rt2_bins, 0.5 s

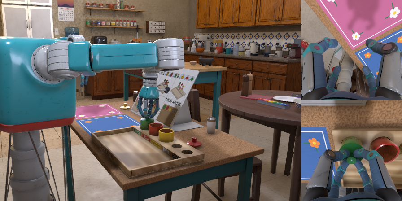R 435 -212 866, -4 4 -100, -84 -54 1, 17, tips 0 -15 123, 14 0 123, 0 16 123, -16 0 124. L 347 251 952, -1 1 -100, 100 0 -1, 75, tips 0 44 123, 44 0 123, 0 -44 123, -44 0 123. Base. Camera -313 -1093 1183, 64 74 -21, 76 -65 1

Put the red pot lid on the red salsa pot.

0 128 128 128 128 128 128 166 128 118 128 137 128 128 128 137 128 119 128 128 128 128 128 128 128 128 102 128 128 128 128 128 128 128 128 128 128 128 128 128 128 128
